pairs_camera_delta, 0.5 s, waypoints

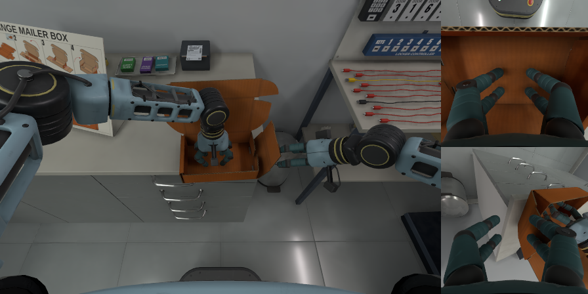R 191 28 598, -52 13 84, -85 -2 -52, 45, tips 18 -30 131, 19 31 131, -19 30 131, -19 -31 131. L -20 33 667, 0 55 83, -100 5 -3, 35, tips 19 26 131, 19 -25 131, -19 -25 131, -19 26 131. Base. Head 0 56. Camera 1486, 0 -55 -83

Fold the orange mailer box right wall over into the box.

R: position x=-77 y=-29 z=+3 rotation rx=-24.0 ry=-0.3 rz=-0.8 grip=+5 thumb thumb_x=+0 thumb_y=-1 thumb_z=+1 index index_x=+0 index_y=+2 index_z=+0 middle middle_x=+0 middle_y=+3 middle_z=+0 ring ring_x=+0 ring_y=-1 ring_z=+0 | L: position x=-1 y=+5 z=+7 rotation rx=+0.0 ry=-0.1 rz=+0.1 grip=+7 thumb thumb_x=+0 thumb_y=+1 thumb_z=+1 index index_x=+0 index_y=-6 index_z=+1 middle middle_x=+0 middle_y=-4 middle_z=+0 ring ring_x=+0 ring_y=-1 ring_z=+0 | base forward=+0 left=+0 turn_left=+0.0
